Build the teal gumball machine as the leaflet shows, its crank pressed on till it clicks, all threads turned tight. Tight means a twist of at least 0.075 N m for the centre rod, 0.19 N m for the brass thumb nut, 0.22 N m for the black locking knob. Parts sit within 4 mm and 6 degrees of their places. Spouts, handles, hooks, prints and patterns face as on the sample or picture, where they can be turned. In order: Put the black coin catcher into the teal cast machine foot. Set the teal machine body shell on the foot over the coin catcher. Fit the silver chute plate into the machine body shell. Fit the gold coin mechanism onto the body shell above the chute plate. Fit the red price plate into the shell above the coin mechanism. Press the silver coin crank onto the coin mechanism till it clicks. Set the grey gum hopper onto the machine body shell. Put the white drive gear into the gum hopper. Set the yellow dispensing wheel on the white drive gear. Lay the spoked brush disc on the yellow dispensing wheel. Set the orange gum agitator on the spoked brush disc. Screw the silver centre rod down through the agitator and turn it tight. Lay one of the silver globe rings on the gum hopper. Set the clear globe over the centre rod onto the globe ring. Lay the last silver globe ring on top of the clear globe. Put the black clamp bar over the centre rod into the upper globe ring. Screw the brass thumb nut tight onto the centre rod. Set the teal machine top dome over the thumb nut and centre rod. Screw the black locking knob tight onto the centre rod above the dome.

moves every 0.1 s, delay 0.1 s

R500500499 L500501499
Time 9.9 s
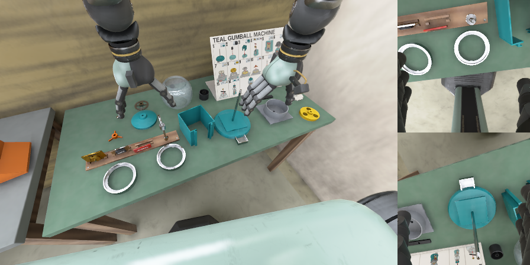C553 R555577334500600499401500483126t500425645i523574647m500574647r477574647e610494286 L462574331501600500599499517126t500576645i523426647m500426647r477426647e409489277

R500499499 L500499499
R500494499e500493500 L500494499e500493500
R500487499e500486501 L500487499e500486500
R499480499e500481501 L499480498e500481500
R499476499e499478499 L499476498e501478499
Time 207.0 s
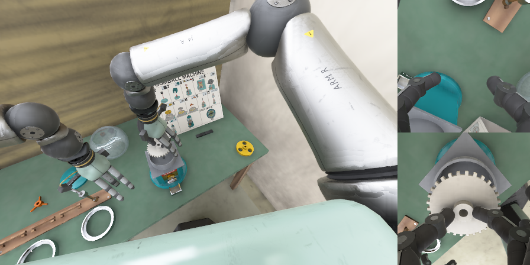C553 R463618323499600499597501474020t500480644i523578645m500518646r477578645e533521322 L417632297500600500417500556055t500538645i523397629m500465646r477398629e362536257

hold
hold
R501500499
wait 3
R502501499
R502503500
R501504500
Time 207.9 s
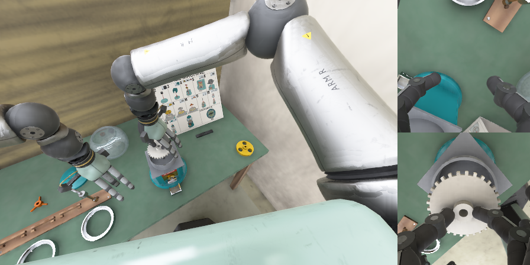C553 R464618323499600499597501474020t500480644i523578645m500518646r477578645e533522322 L417632297500600500417500556055t500538645i523397629m500465646r477398629e362536257

R500505499
R501505499
R501505499
R501505499
R501505499
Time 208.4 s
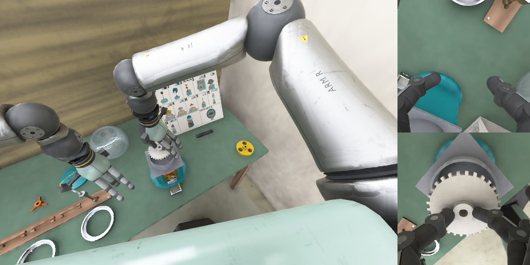C553 R463621323499600499597501474020t500480644i523578645m500518646r477578645e533523322 L417632297500600500417500556055t500538645i523397629m500465646r477398629e362536257

R501505499
R501505499
R501504499
hold
hold
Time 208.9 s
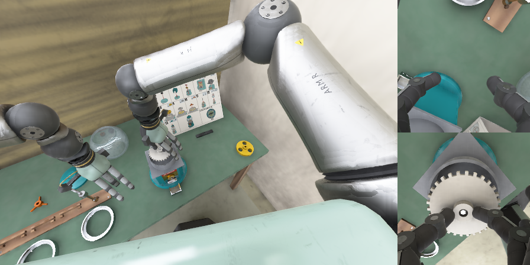C553 R463623323499600499597501474020t500480644i523578645m500518646r477578645e532524322 L417632297500600500417500556055t500538645i523397629m500465646r477398629e362536257

R501508500
R501516500
R501521499
R501524499
R501525499
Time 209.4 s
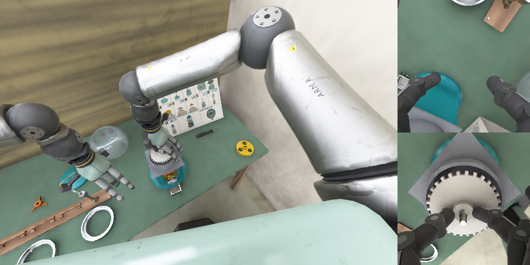C553 R464631324499600499597500474020t500480644i523578645m500518646r477578645e531530323 L417632297500600500417500556055t500538645i523397629m500465646r477398629e362536257

R500523499
R500517499t500506498m500489496
R501510499t500504499i500501500m500493498r500501499
R501505499i500503499r500503498
R501502499i500504498r500504498
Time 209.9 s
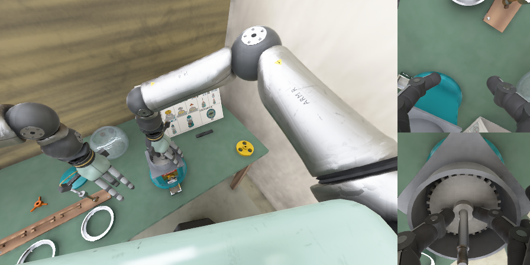C553 R463640324499600499597501475020t500479645i523579645m500518646r477578645e529535324 L417632297500600500417500556055t500538645i523397629m500465646r477398629e362536257

Rt500506498m500492497
Rt500507498i500500499m500490497r500501500
R501500499t500508497i500498501m500488496r500498501
Ri500497501
Rt500508498r500497501
Ri500498501
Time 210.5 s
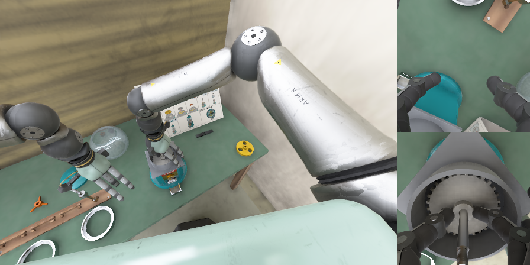C553 R463640324499600499597501475020t500480645i523578645m500518646r477578645e529535324 L417632297500600500417500556055t500538645i523397629m500465646r477398629e362536257

R501501500t500506498m500490497
Rt500503499m500496499r500501500
R501502499t500500499i500501500m500501500
R501500499t500499500
R501497499t500499500m500501500
R501491499t500499500m500501500
R501485499t500498500m500502500
R501477500t500496500i500508495m500504500r500509495
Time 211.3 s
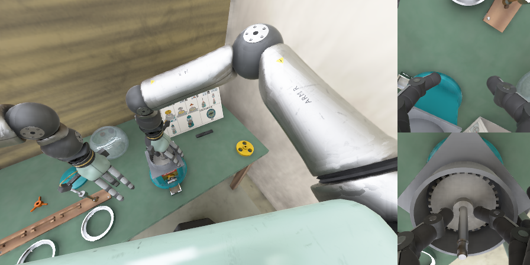C553 R463636324499600499597501474024t500478645i523579645m500520646r477579645e530532324 L417632297500600500417500556055t500538645i523397629m500465646r477398629e362536257

R501470499i500514492m500504500r500514492
R501467499i500518489r500515491
R501467499i500515490m500502500r500513491
R501474499i500510492r500510492
R501481500i500506495r500508494
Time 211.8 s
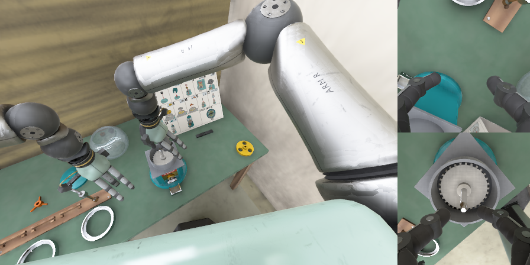C553 R463619324499600500597501474032t500474645i523599633m500524646r477597634e533523322 L417632297500600500417500556055t500538645i523397629m500465646r477398629e362536257

R501490500
Ri500502498
Rr500501499
hold
Rt500499500
Rt500494502m500505502
Rt500481505m500520504
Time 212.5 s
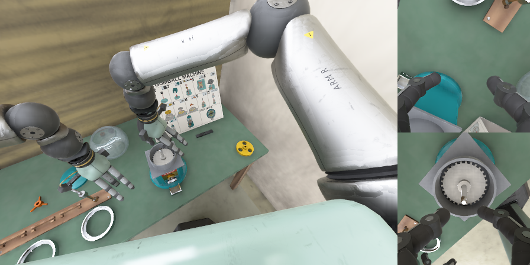C553 R463616324499600499597501474034t500473645i523602629m500525647r477602629e533521322 L417632297500600500417500556055t500538645i523397629m500465646r477398629e362536257

Rt500465504m500537503
Rt500459500m500543499
Rt500465496m500533496
Rt500477495
Rt500487496
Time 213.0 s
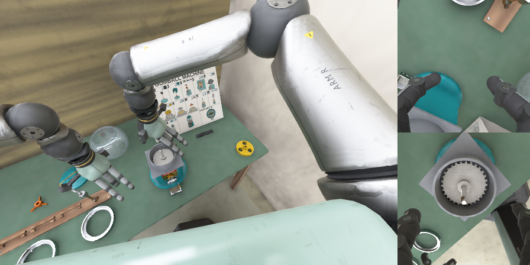C553 R463616324499600499597501474124t500430647i523602629m500572648r477603629e533521322 L417632297500600500417500556055t500538645i523397629m500465646r477398629e362536257

Rt500494498m500502499
hold
B494504500
B481511501
B469519502
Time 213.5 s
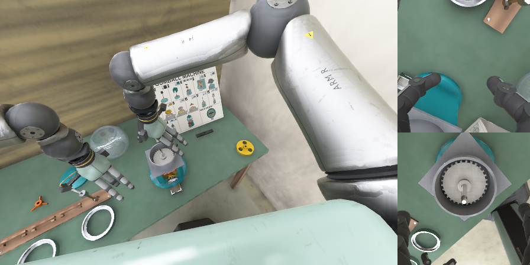C553 R463617323499600499597501474126t500424645i523602629m500574647r477603629e533521320 L417632296500600500417500556055t500538645i523397629m500465646r477398629e361536255

B463522503
B464521503
Rt500501500 B474515502
B489507500
hold
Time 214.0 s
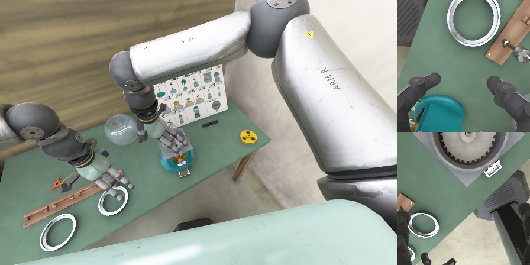C552 R464616324499600500597501474126t500425645i523602629m500574647r477603629e534521324 L418632298501600501417500556055t500538645i523397629m500465646r477398629e363536259

hold
hold
hold
hold
hold
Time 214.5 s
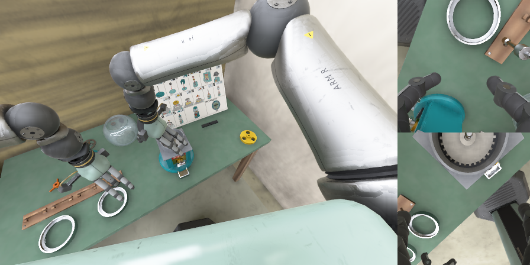C552 R463616324499600499597501474126t500425645i523602629m500574647r477603629e534521322 L417632297500600500417500556055t500538645i523397629m500465646r477398629e362536257

R501501500
hold
hold
R501491499500503500500t500502500m500498500
R503482500500506500500t500505500m500495500e503484495
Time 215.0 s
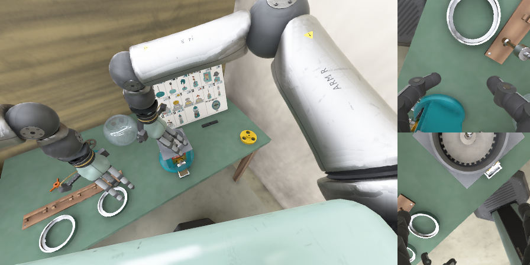C553 R463615324499600499596501472126t500425645i523602629m500573647r477603629e534520321 L417632297500600500417500556055t500538645i523397629m500465646r477398629e362536257

R512476504500510500500t500509500m500492500e512476494
R522475508500513500500t500510500m500490500e523480498
R536482514500515500500t500511500m500489500e534483500
R545491518500516500500t500509500m500489500e541485500
R549496519500516500500t500507500m500489500e543492501
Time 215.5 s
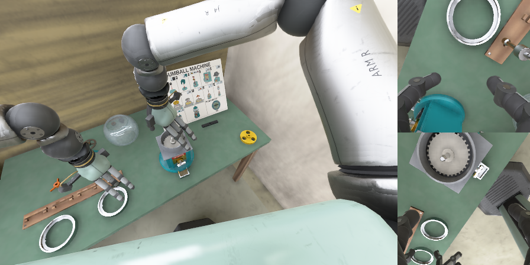C553 R478605329499600500586501450102t500439645i523602629m500559647r477603629e548510320 L417632297500600500417500556055t500538645i523397629m500465646r477398629e362536257

R550498519500516500500t500506500m500489500e545499502
R549500520500515500500t500506500m500489500e543502500
R549501519500514499500t500507499m500489496e540502498
R550501519500515499500t500507499m500489491e540503496
R550501520500515499500t500508499m500489487e541503494
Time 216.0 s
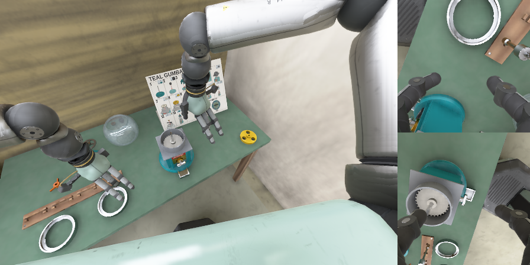C553 R505604340499600500568501426076t500447645i523602629m500541643r477603629e573510319 L417632297500600500417500556055t500538645i523397629m500465646r477398629e362536257

R549500519500514500500t500508498m500490487
R549500520500515500500t500509495m500490492
R550501520500515499500t500510492m500496496
R549501519500515499500t500510489m500497499
R549500519500515499500t500510488m500498500e528504488
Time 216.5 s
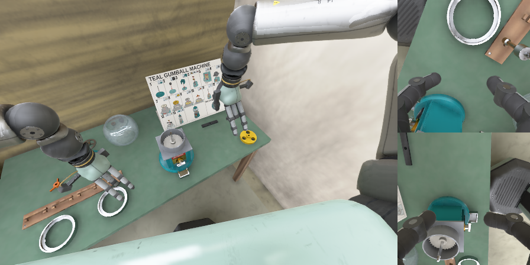C553 R531604351499600500545500411051t500461638i523602629m500529631r477603629e592514314 L417632297500600500417500556055t500538645i523397629m500465646r477398629e362536257

R549500519500515499500t500510491m500498500e526503488
R548500518501515499500t500503501i500500501m500496499r500499501e523504489
R549501519501515499500t500495504m500499500r500501500e522506489
R549503519500515500500t500498499e518508491
R548507518500516500500t500502497m500501500e515508493
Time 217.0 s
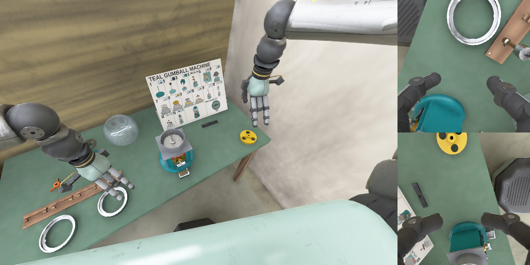C553 R558604362499600500517500401043t500466633i523602629m500527631r477603629e605517308 L417632297500600500417500556055t500538645i523397629m500465646r477398629e362536257

R544514517500517499500t500504496
R539521515500518499500t500504498i500501500
R531531512501518500500
R522539508501518500500
R515547505500518499500
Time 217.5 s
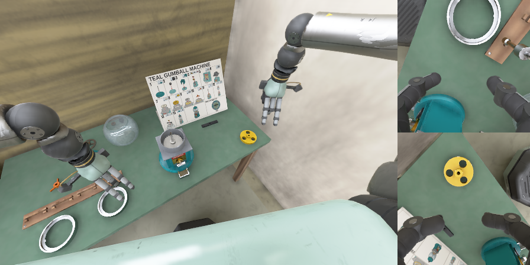C553 R577618369499600500483500401039t500470629i523602630m500527631r477602630e611526307 L417632297500600500417500556055t500538645i523397629m500465646r477398629e362536257

R508551502500517500500
R502552500501515500500
R500553499501515500500
R499551500501515500500
R500551499500514500500
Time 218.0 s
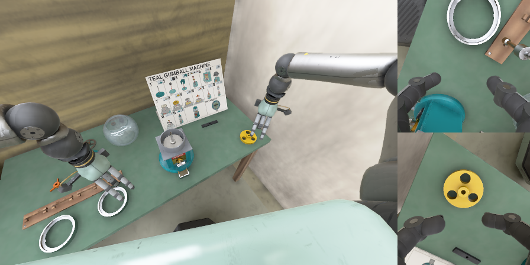C553 R579647370500600500454500411039t500470629i523602630m500527631r477602630e609541312 L417632297500600500417500556055t500538645i523397629m500465646r477398629e362536257

R500549499500514500500
R500545499501513500500
R500533499501509500500
R500523498501506500500
R500511499
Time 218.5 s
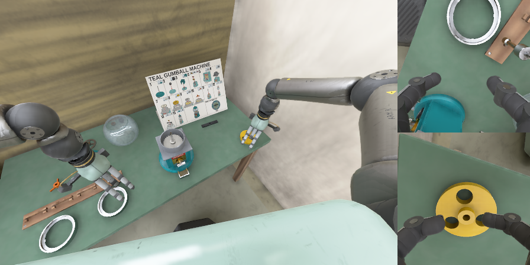C553 R579668370500600500437500422039t500470629i523602630m500527631r477602630e605553315 L417632297500600500417500556055t500538645i523397629m500465646r477398629e362536257

hold
R500500500500500501500
R499500499
hold
hold
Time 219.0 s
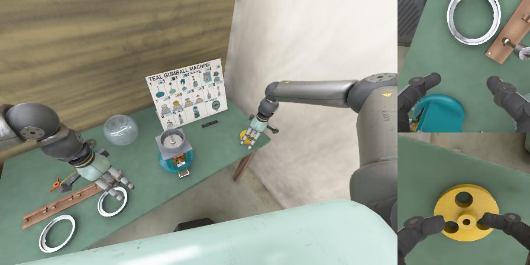C553 R579668370500600500437500423039t500470629i523602630m500527631r477602630e605554315 L417632297500600500417500556055t500538645i523397629m500465646r477398629e362536257

R496502502500499500500
R491504504500498500500
R489508506500498499500
R489512506500498499500e483506509
R493513503e487504506
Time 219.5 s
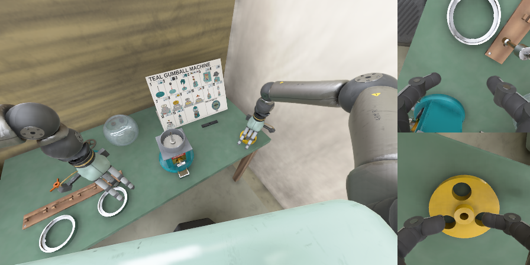C553 R575672373500600500439500421039t500470629i523602630m500527631r477602630e600556318 L417632297500600500417500556055t500538645i523397629m500465646r477398629e362536257

R498510500e494504502
R500506499
hold
R500501499
hold
hold
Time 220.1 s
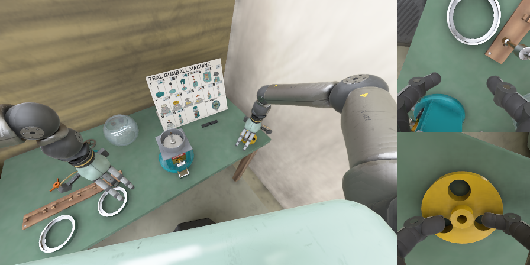C553 R574674373501600500439500421039t500470629i523602630m500527631r477602630e598557319 L417632297500600500417500556055t500538645i523397629m500465646r477398629e362536257

hold
R501501499
R501503500
R501504500
R500505500
R500505499
R500500499
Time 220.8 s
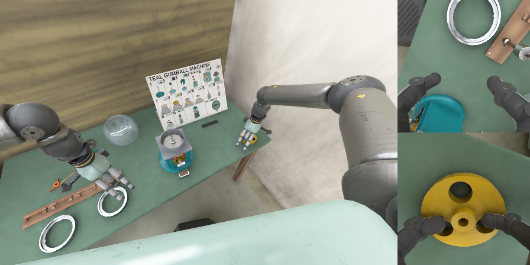C553 R575676373501600500439500421039t500471628i523602630m500527629r477602630e597558320 L417632297500600500417500556055t500538645i523397629m500465646r477398629e362536257

hold
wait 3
Rm500501501
Rt500503501m500498501r500501499
Rt500505500m500495500
Rt500505500m500495500
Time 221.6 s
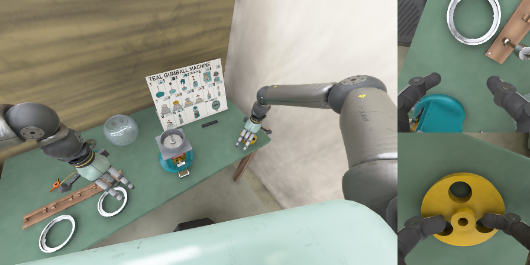C553 R575675373500600500439500421036t500472629i523602630m500526631r477602630e598558319 L417632297500600500417500556055t500538645i523397629m500465646r477398629e362536257

Rt500504500m500495500r500501499
Rt500503500m500495500
Rm500495500
Rt500503500m500495500
R500502499t500503500m500495500
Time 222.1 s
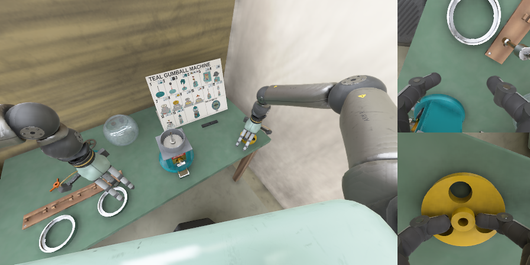C553 R575675373501600500439500421024t500476629i523602630m500519630r477601631e598558319 L417632297500600500417500556055t500538645i523397629m500465646r477398629e362536257

Rt500504500m500498500
Rt500504500m500501500
R501502500t500500499m500498499
Rt500503498i500499501m500492497r500499500
Rt500505497i500496504m500486494r500496503
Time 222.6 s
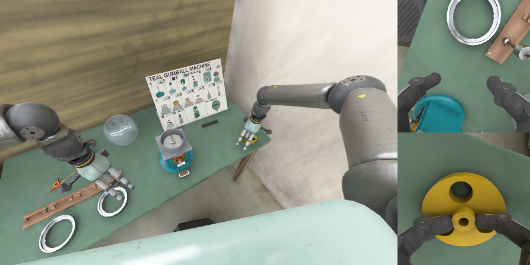C553 R575675373501600500439500421021t500479629i523602630m500518630r477601631e598558319 L417632297500600500417500556055t500538645i523397629m500465646r477398629e362536257

Rt500507496i500493506m500485493r500494505
Rt500508496i500492506r500494504
R500502499i500493505r500496503
Ri500494504r500497502
Ri500493504r500499501
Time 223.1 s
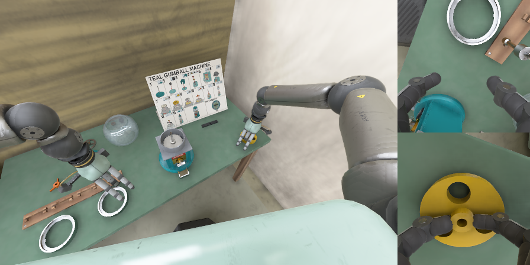C553 R575676373500600500439500421019t500479628i523592638m500516630r477589640e597558319 L417632297500600500417500556055t500538645i523397629m500465646r477398629e362536257

Ri500493504
Ri500493504
Ri500493504
Rt500508497i500493503
hold
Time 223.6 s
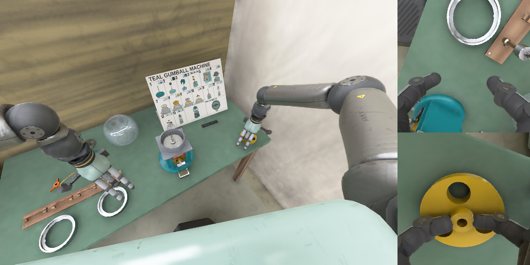C553 R575676373500600500439500421019t500479628i523582643m500516630r477589640e597558319 L417632297500600500417500556055t500538645i523397629m500465646r477398629e362536257

R500497499
R500490499i500497501
R498480499501499500500
R493472496501498500500
R484467493500497500500
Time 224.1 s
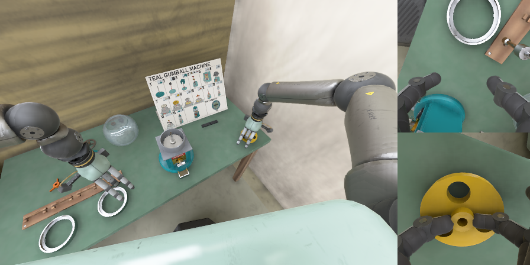C553 R573668372500600500440501420019t500480628i523578645m500516630r477589640e600553318 L417632297500600500417500556055t500538645i523397629m500465646r477398629e362536256

R471469487500494500500
R462472483500492500500
R459473482500492500500e492483504
R458473481499492500500e488483506
R458474481499491500500e487484506
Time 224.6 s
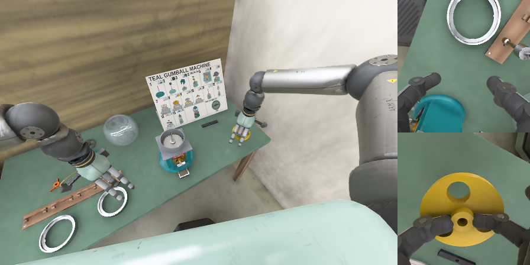C553 R554652364501600500452501412018t500480628i523578645m500516630r477589640e599544319 L417632297500600500417500556055t500538645i523397629m500465646r477398629e362536257

R459475482500491501500e485485506
R458474481500492501500
R458474481500492500500
R459475481499492500500
R459474481499492500500
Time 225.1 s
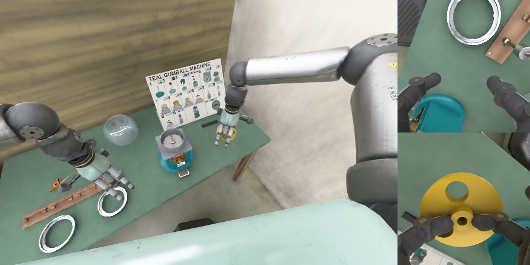C553 R531638355500600500467500406018t500480629i523578645m500516630r477589640e589536323 L417632297500600500417500556055t500538645i523397629m500465646r477398629e362536257

R458473481500491500500
R458474481500491500500e471484506
R458474481500491501500e467474503
R460475481500492500500e467474501
R463477483500493500500e470481500
